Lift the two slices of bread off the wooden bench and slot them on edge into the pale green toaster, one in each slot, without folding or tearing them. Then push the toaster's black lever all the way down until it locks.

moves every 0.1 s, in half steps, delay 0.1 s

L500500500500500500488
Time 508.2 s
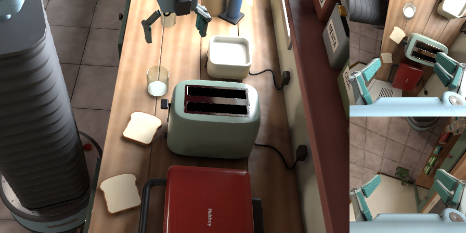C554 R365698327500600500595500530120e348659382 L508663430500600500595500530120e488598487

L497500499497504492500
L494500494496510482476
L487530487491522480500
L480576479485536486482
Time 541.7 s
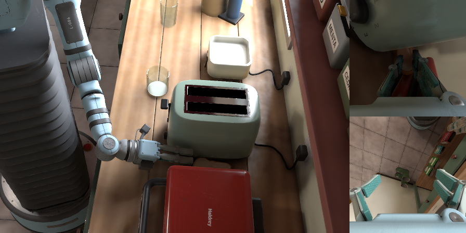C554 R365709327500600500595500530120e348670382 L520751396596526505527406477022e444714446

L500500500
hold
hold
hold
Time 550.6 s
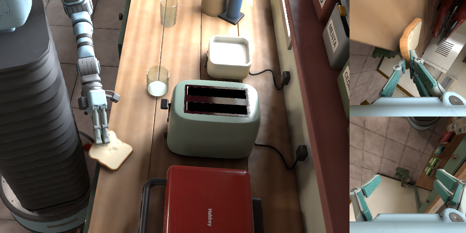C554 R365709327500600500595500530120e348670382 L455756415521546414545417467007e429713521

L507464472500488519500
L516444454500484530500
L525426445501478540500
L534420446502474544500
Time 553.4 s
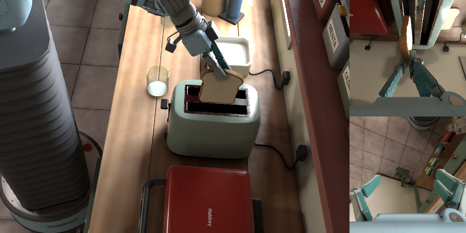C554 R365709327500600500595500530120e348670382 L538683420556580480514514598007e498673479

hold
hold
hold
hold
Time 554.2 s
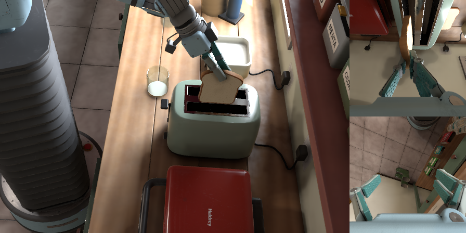C554 R365709327500600500595500530120e348670382 L538683420557580480514514598007e498673478

L498518494498508501500
L499528496498508501500
L499536498
L499540498
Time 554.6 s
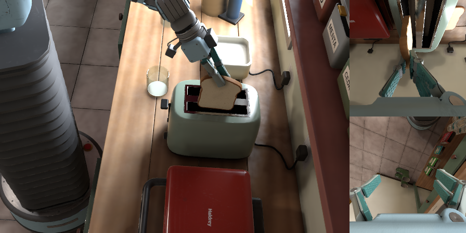C554 R365709327500600500595500530120e348670382 L538689419555580477520514597007e498672483

L499544498
L499546498
L497548499
L498546501
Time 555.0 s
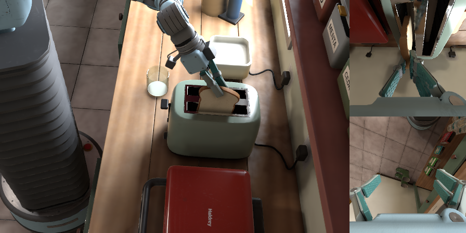C554 R365709327500600500595500530120e348670382 L538699418555580477520514597007e497674487

L500538500
L499528498
L498514501
hold
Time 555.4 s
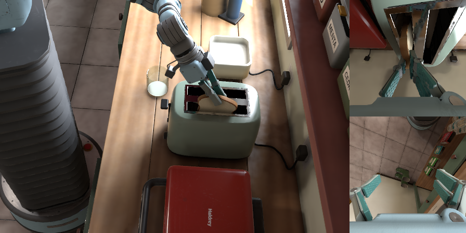C554 R365709327500600500595500530120e348670382 L538707418555580477520514597007e496677488

hold
hold
L500498500
L500498500500500500519
hold
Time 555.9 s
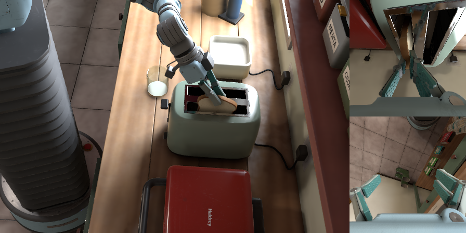C554 R365709327500600500595500530120e348670382 L538707418555580477520515597007e496677489

hold
hold
hold
hold
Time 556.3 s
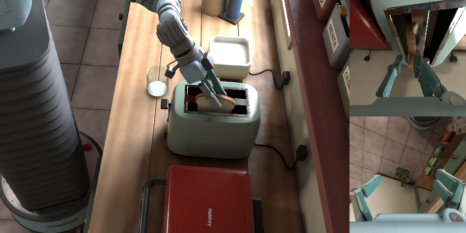C554 R365709327500600500595500530120e348670382 L538707418555580477520515597026e496677489

L500500500
hold
hold
R500494500e500494500 L500494500e499496498
R500478500e500478500 L498478501e499482498
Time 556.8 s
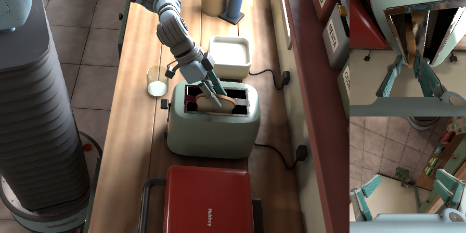C554 R365709327500600500595500530120e348670382 L538707418555580477520515597026e496677489

R500462500e500464500 L498462501e499466498
R498454501e500458500 L500452500e499458498
R499454503e500456500 L500454500e499458498
R498462501e500460500 L499462503e498460501
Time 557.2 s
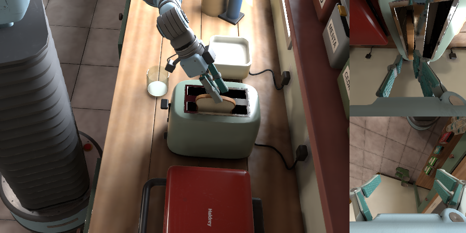C554 R365701327500600500595500530120e348663381 L538699418555580477520514597026e496671488

R500472500e501466502 L498470501e498466501
R500488500e499482503 Le496480501
L500498500
hold
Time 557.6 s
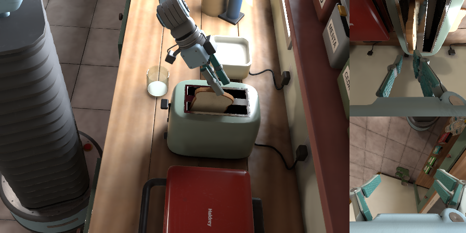C554 R365695327500600500595500530120e348656382 L538693418555580477520514597026e496663488

hold
hold
hold
hold
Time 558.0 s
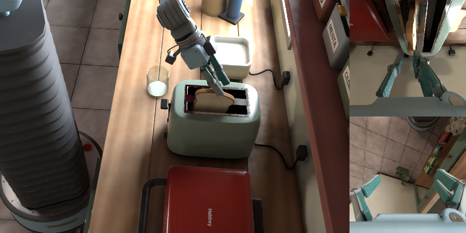C554 R365695327500600500595500530120e348656382 L538693418555580477520515597026e496663489

L501512523510498492500
L504526547520494485500
L506536574528492478500
L506540593536492471500
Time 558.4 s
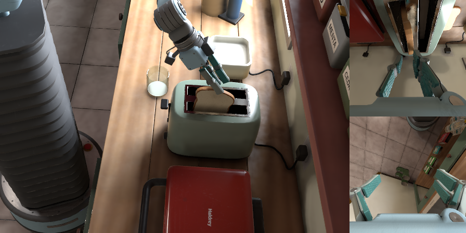C554 R365695327500600500595500530120e348656382 L538696423560578483519506598026e496664491

L503536596539498466500
L501532595540504463500
L499526583539512466500
L496524569536520469500
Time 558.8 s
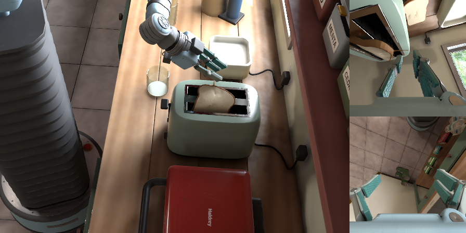C554 R365695327500600500595500530120e348656382 L539704442578562503516476596026e495661501

L497526552533528474500
L497530539535534479500
L498536526536536488500
L501540516534536495500
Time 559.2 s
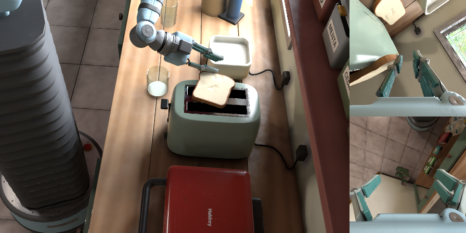C554 R365695327500600500595500530120e348656382 L538710454590543498527448581026e493657508

L506546513535538498500
L511548509536540500500
L519550506537538502500
L523550507537536504500
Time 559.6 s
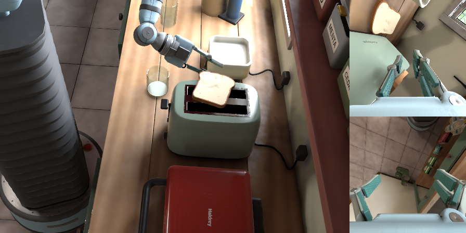C554 R365695327500600500595500530120e348656382 L540720457589543483544428554026e492655512

L530550509537536504500
L536548511537536504500
L542546511539536502500
L546544512539538502500
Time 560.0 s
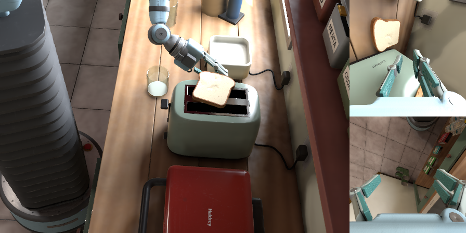C554 R365695327500600500595500530120e348656382 L547731459582550473556419517026e491657514

L546542512536538500500
L545540508533538497500
L537540498528538495500
L526538489521536493500
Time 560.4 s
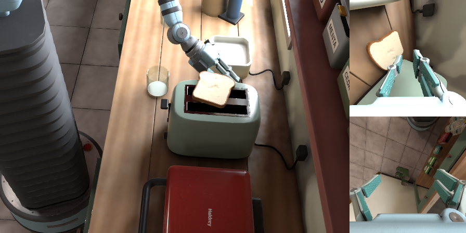C554 R365695327500600500595500530120e348656382 L557741462573558465554419478026e487665514

L513532483513528494500
L504522480507520496500
L501510485503510497500
hold
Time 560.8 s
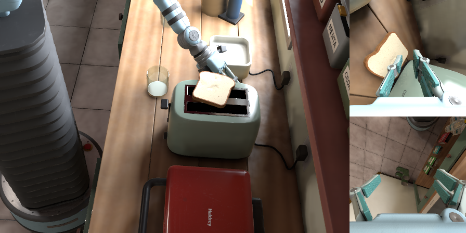C554 R365695327500600500595500530120e348656382 L561748459567560456543420457026e483676510

hold
hold
hold
L501514502
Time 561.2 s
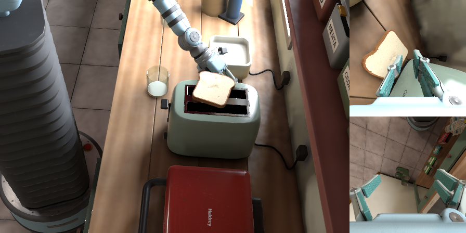C554 R365695327500600500595500530120e348656382 L561749458567559456542420456026e483677509

L503528503499500498500
L501532502
L491522503499502503500
L479510505
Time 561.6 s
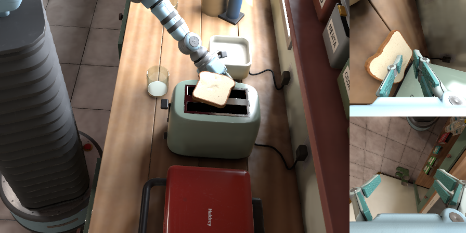C554 R365695327500600500595500530120e348656382 L561754458567560456542420456026e481682506

L458504508498506505500
L440502510499508509500
L432500513499512511500
L431502515502514512500
